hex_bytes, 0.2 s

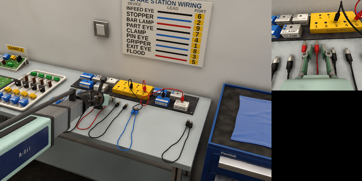R -120 734 1135, 33 50 80, 93 0 -38, 28. Base. Camera 753, 1 52 86, 100 -1 0

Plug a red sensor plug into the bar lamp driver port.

800800800800800800FFF800800800
